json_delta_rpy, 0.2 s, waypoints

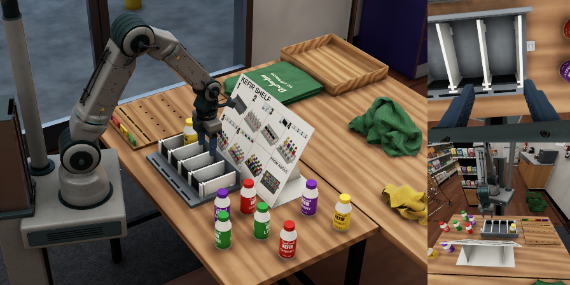R 458 134 163, 0 1 -100, 35 -94 -1, 60. Base. Camera 150 -1624 1438, 15 80 -58, 98 -19 0

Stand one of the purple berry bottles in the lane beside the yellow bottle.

{"arm": {"position": {"x": 6.1, "y": -59.1, "z": -4.1}, "rotation": {"roll": -0.1, "pitch": 0.0, "yaw": 0.0}}, "base": {"forward": 0.1, "left": 0.0, "turn_left": 0.0}}
